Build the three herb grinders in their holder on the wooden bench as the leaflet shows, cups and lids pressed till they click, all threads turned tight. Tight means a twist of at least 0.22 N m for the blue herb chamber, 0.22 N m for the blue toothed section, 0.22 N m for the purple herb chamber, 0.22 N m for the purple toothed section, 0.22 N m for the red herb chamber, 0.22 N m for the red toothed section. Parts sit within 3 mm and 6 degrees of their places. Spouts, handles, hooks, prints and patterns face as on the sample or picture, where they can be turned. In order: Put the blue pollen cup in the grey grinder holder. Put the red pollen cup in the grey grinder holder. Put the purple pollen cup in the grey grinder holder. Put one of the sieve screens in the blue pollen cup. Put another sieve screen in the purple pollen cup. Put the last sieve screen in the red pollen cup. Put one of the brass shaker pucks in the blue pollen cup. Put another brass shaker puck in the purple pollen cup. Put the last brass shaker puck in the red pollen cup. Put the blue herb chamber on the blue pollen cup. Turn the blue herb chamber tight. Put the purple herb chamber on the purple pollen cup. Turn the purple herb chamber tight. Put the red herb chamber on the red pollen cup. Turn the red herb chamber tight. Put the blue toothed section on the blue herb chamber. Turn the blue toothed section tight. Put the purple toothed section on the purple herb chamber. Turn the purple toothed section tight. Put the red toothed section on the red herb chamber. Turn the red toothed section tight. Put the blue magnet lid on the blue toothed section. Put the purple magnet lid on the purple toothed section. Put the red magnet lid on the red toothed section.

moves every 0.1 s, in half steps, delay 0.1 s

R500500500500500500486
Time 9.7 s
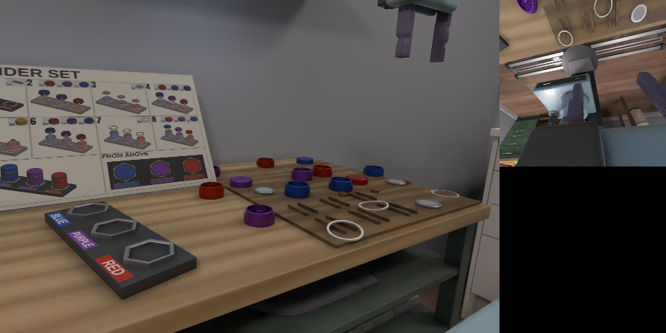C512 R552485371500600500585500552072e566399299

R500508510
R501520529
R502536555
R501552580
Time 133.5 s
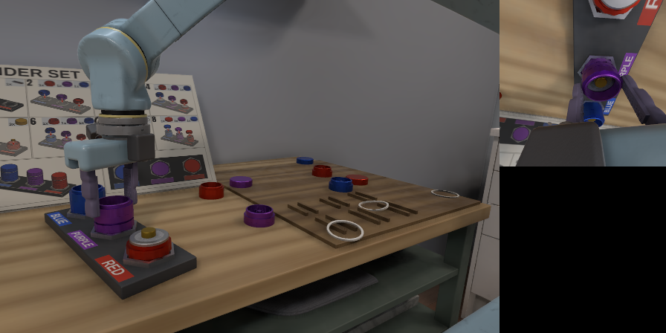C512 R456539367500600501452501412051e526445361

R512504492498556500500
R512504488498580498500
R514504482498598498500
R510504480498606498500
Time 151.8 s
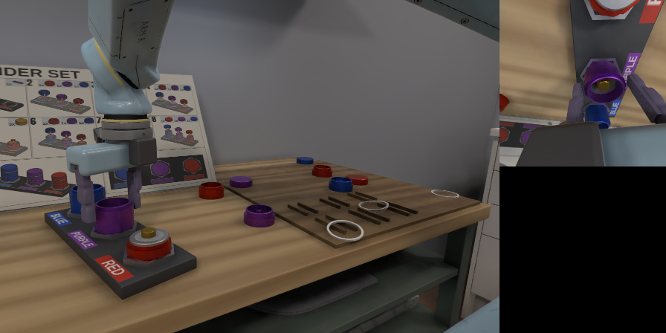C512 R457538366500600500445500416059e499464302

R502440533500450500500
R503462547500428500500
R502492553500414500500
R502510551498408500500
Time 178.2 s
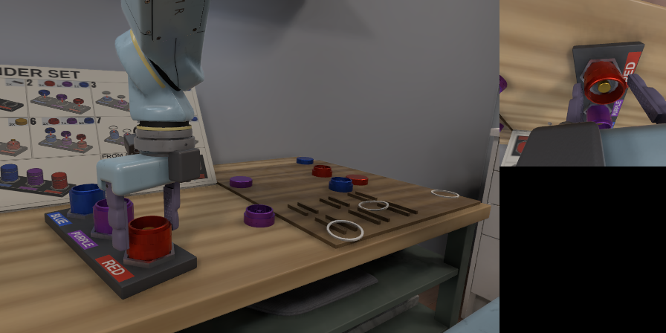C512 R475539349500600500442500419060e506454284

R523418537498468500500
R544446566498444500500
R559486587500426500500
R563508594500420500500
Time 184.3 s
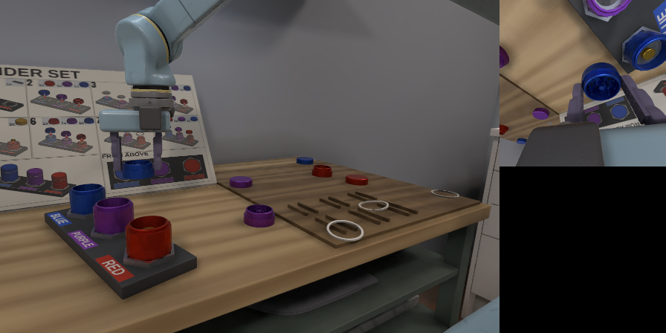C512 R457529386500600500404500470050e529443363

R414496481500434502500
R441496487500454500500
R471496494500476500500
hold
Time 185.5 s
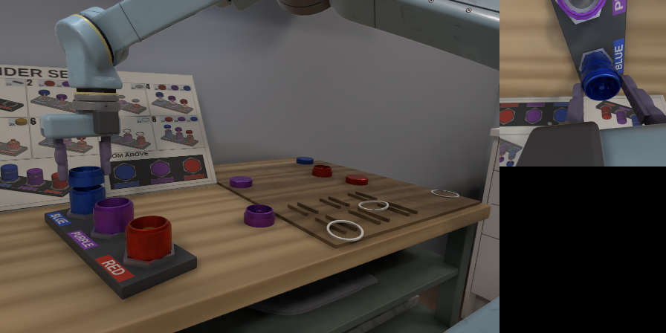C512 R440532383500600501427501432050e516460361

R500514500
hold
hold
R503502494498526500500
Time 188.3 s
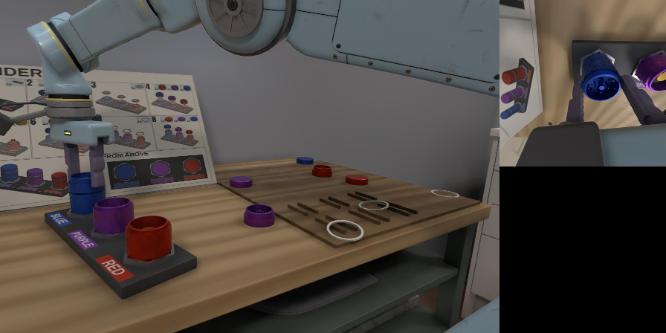C512 R430533381500600500580500440050e501475344

R521508516500612498500
R524508511500612498500
R526508505500610498500e494482466
R527508499500610498500
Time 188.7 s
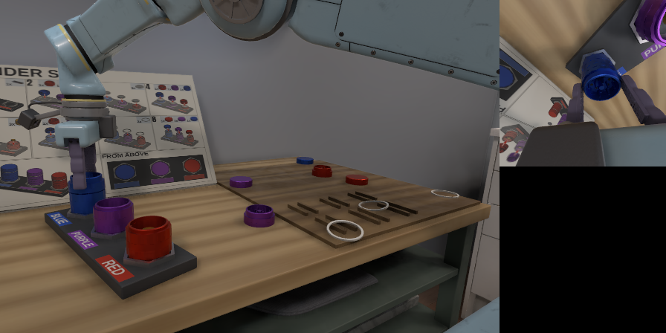C512 R434533384499600500510500400050e501471341

R525508495500610498500
R525508488500614498500
R520508483500610498500
R515508485498592498500
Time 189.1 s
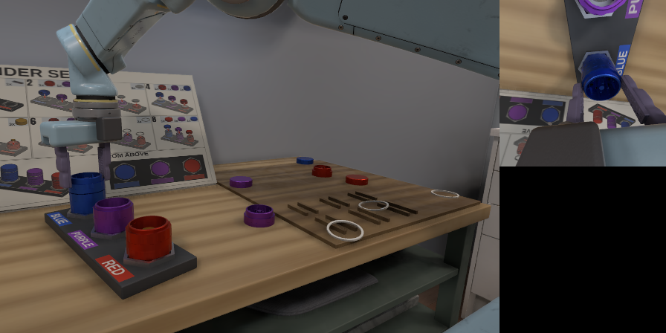C512 R439533382499600501433500426050e500467332

R509508487498564498500e490514469
R503508493498532498500e492518480
Re497510495
hold
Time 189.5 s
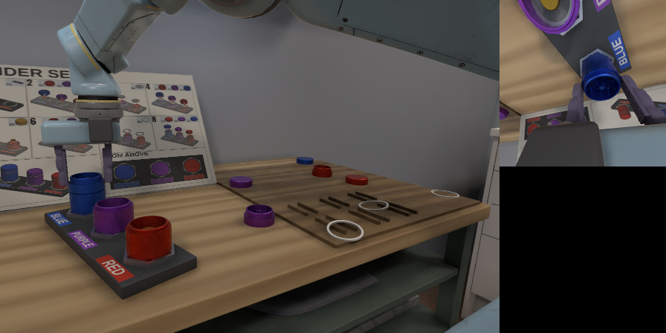C512 R441533380499600500409500458050e498469326

hold
R504504501500500498512
R507500503500496498500
R504500509500474500500
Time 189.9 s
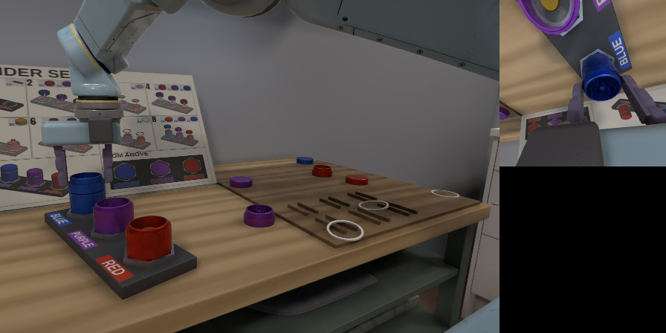C512 R441534381500600501409500458055e498468326

R495498513498448500500
R487502516498422500500
R480502517500402500500
R477500514500392500500
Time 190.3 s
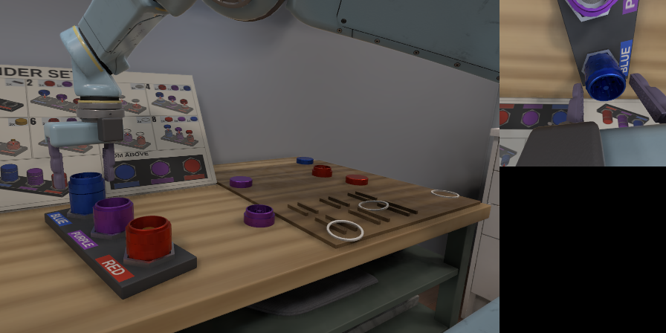C512 R440534384500600500437500423062e500468331

R473500511500388500500
R473502505500392500500
R472502499500390500500
R473502493500390500500
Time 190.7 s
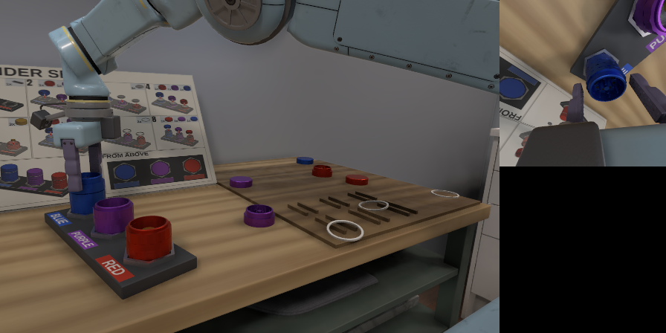C512 R434534385500600501514501401062e501472340

R474500489498390502500
R477500483498392500500
R482502478500390500500
R487502473500390502500
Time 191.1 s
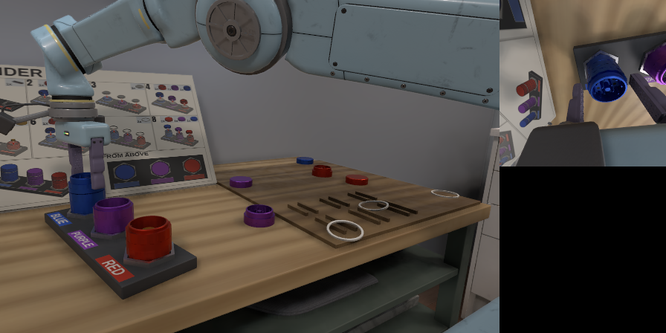C512 R429534383500600500582500443062e501479346

R492500470500390502500
R499502471502390500500
R504502470502390500500
R509498473500390500500
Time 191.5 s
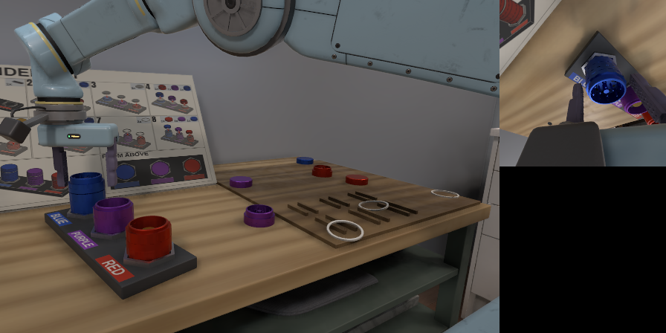C512 R428534376500600500597500522062e501476343

R515500476500392500500
R520500479500392500500
R523500484500394500500e516456493
R522500492500408502500e516462501
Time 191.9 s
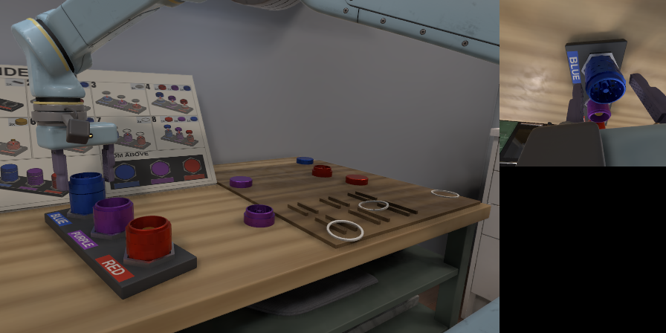C512 R431534372500600500551500586062e503466341

R519500498500430502500
R511500504500462500500
R503500505500486500460
R499500504500498500460
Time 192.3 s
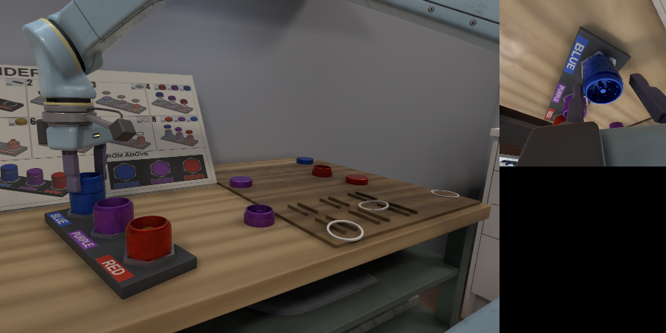C512 R435535371500600500509500600062e506460342

R501500504500502500460
R501500504502502500460
R501500504502502500490
R501500504500502500490
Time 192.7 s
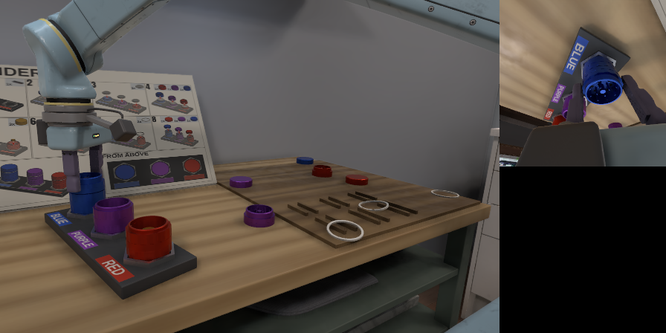C512 R435535371500600500509500600051e506460342

R502500502500500500490
hold
hold
hold
R495500505500528498500
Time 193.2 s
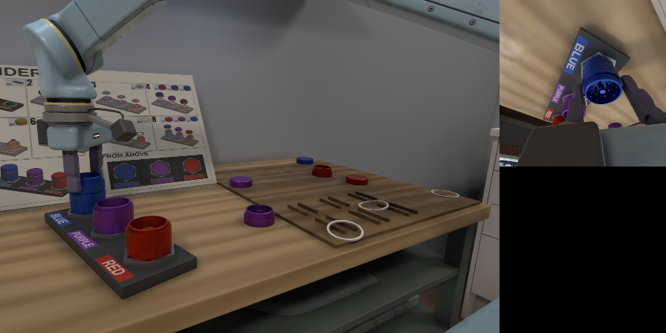C512 R435535372499600500509500600051e506460342

R489500506500556498500
R484500509500582498500
R483500515500600498500
R482500519500610498500
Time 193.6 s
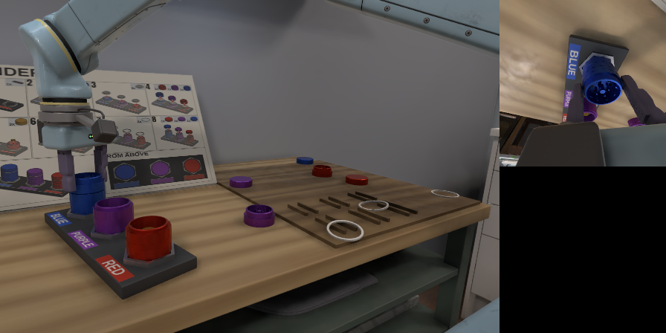C512 R432535372500600499543501590051e504464341

R486500522500612498500
R491500525502612498500
R495500526502610498500
R501500527500612498500
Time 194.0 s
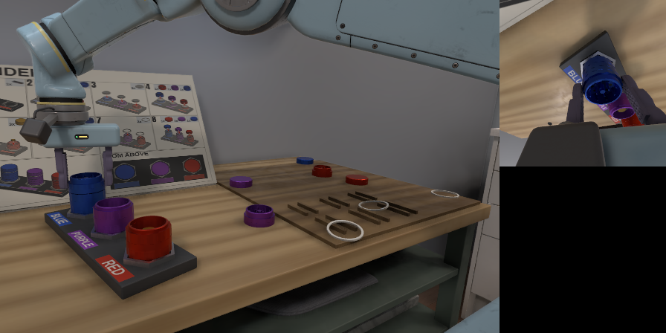C512 R429535376499600499596501529051e501472341

R505500527500614498500
R510500524500610498500
R514500523498610498500
R517500520498612498500
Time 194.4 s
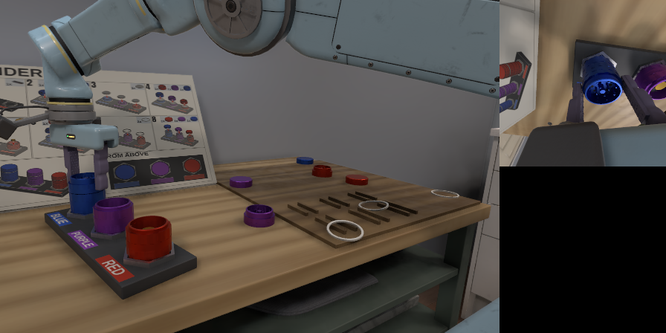C512 R430535381499600500586501450051e501475342

R519500516499612496500
R522500510498612498500
R524500505498614500500
R522500500498614500500
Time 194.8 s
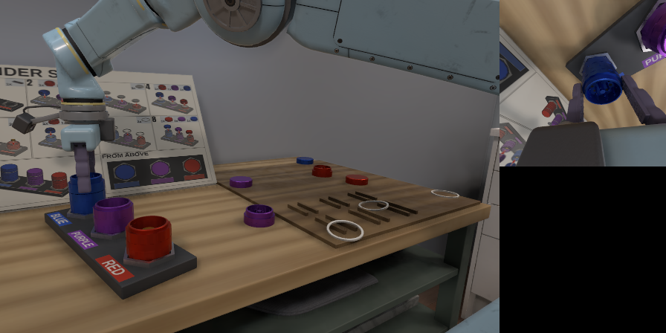C512 R434535384500600501522501402051e501472339

R521502496498612500500
R520500492498614500500e489498461
R516500489498608500500
R510500492498578502500
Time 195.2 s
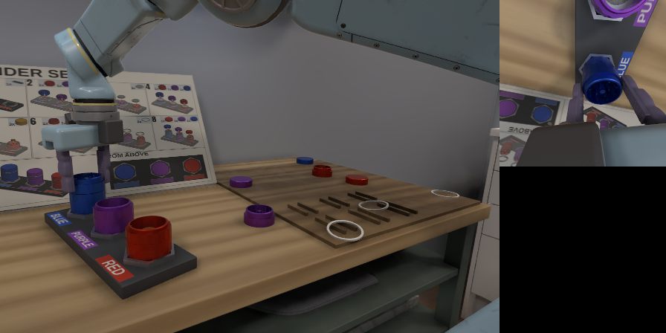C512 R439535383501600501443501418051e499469331

R505500497500542502500
R502500498500528502500
R502500500500524502500
R502500500500524502500
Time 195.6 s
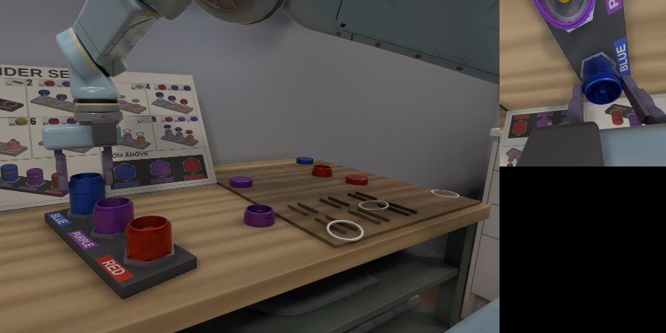C512 R441535381501600500416501446051e498470327

R500500500500524502500
R500500502500516502500
hold
R499500504
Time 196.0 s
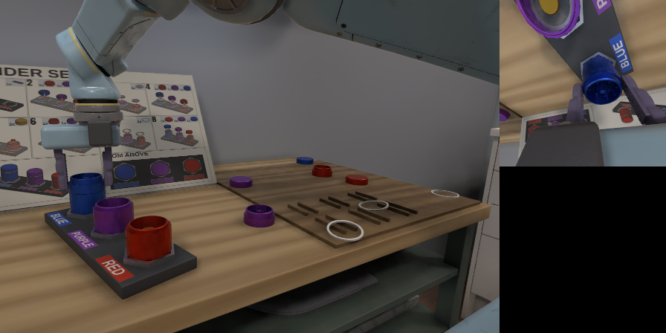C512 R441535380501600500409501458051e498470325

hold
R499500504500502502511
R504500503
R507502503500498502500e498502489
R503500505500476502500e496508497
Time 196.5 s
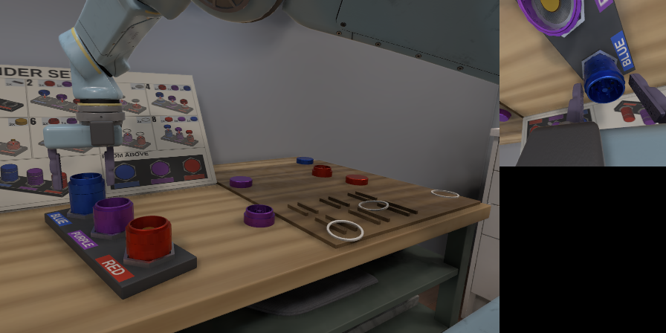C512 R442535381500600500409500459062e498470325

R496502511500448500500
R486500518500418500500
R480498519500398500500
R475500515500388502500
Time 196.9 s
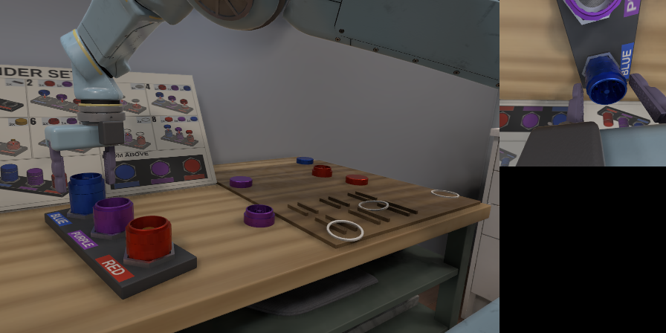C512 R440535383500600500437500422062e498471328

R471500511500386502500
R469500504500386500500
R470500498500386500500
R473500493500390500500
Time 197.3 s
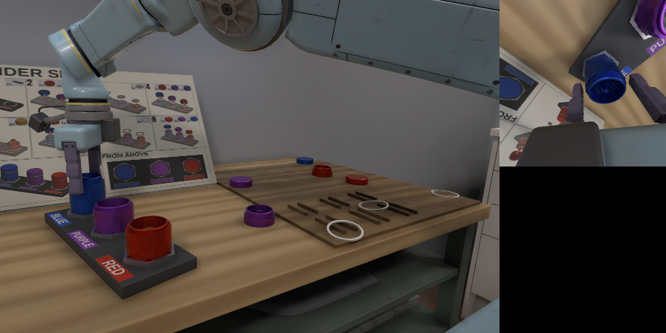C512 R434535385500600500517500402062e500474339

R476500487500390500500
R477500481500390502500
R482500478500390502500
R488500475500394500500
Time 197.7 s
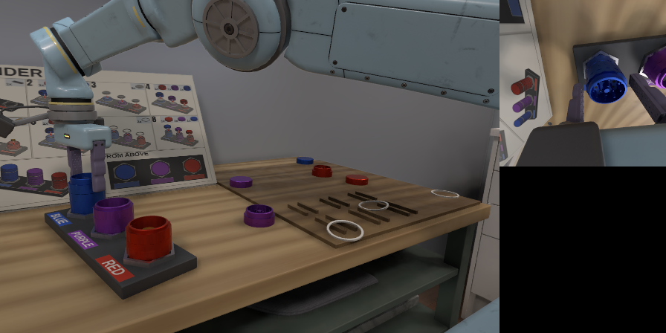C512 R429535382499600500584501446062e500478343

R493502472500392500500
R499500471500392500500
R504498470500390500500
R509498473500392500500e507458477
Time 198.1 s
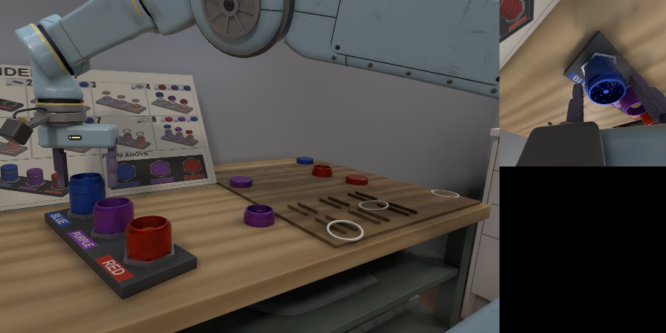C512 R428535376500600500597500524062e500476342

R515500474500388502500
R523500478502386502500
R525500485502386500500
R529498489500386500500
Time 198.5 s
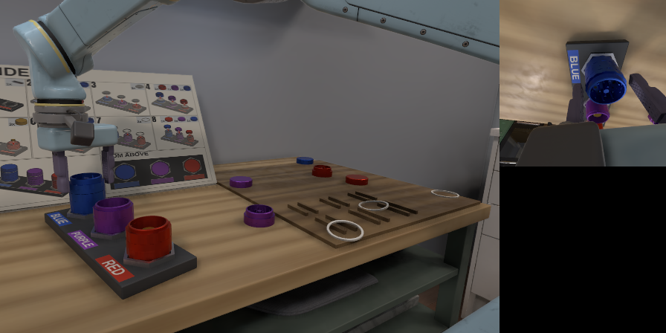C512 R432535371500600500547500588062e503465338

R529500496500386500500
R526498503500396502500
R519498508500416502500
R512500511502448500500
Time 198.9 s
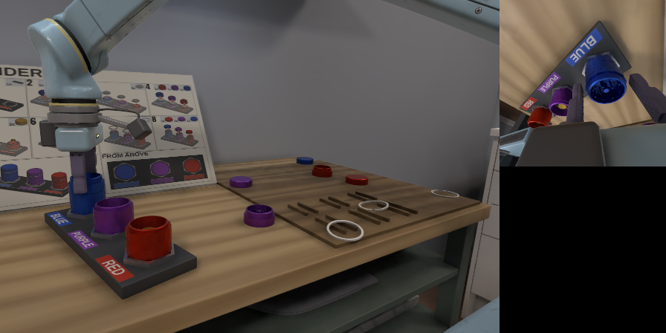C512 R437535371500600500469500595062e508457342

R503500507500478500460
R499500504500494500460
R499502504500500500460
R500500502500502500460
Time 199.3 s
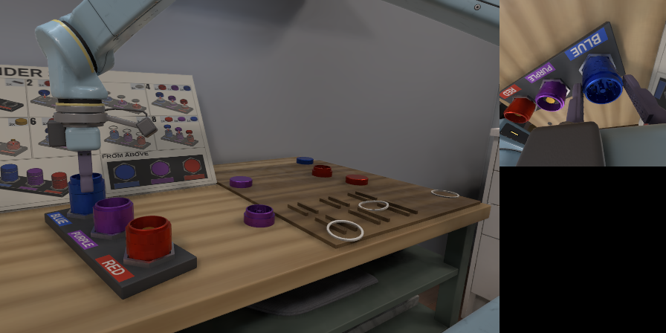C512 R438535372500600500453500588051e509456344

R500500502500502500490
R500500500500500500490
R500500500500500500490
hold
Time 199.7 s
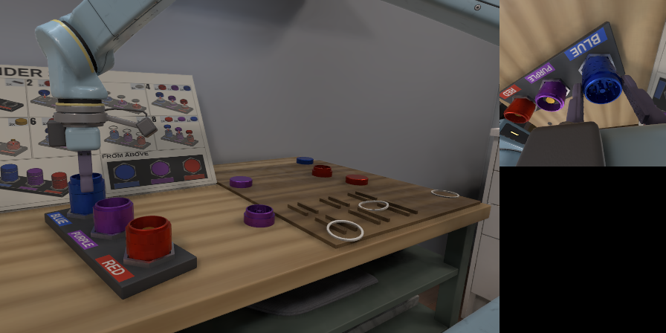C512 R438535372500600500454500589050e509456344

hold
R494500499500526500500
R488500498500554500500
R482500497500580498500
R480500500500598498500
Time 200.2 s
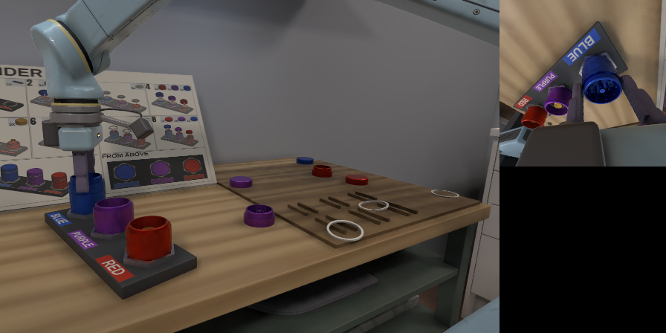C512 R437535372500600500479500598050e508457343

R477500504500608500500
R478500508500608500500
R481502515498608498500
R482502517498608498500
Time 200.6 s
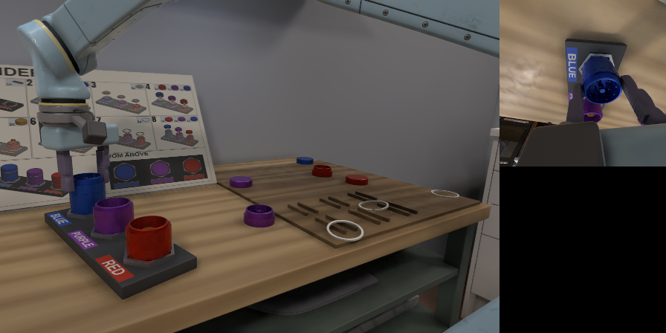C512 R432535373500600500556500583050e504463339

R488502520500608500500
R491502523500608500500
R495502526498608498500
R501502527498610500500
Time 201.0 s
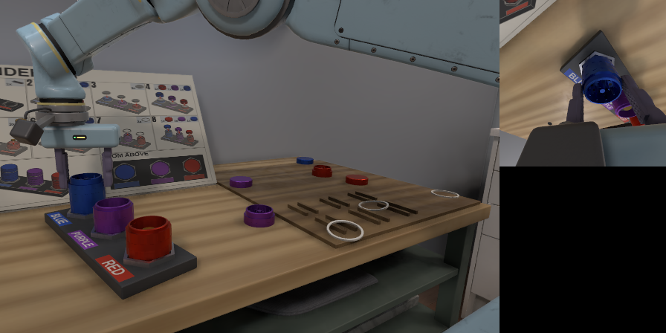C512 R429535377500600500599500517050e501472340

R505502525500608500500
R510502522500606498500
R511502518500590500500
R511502514498572500500
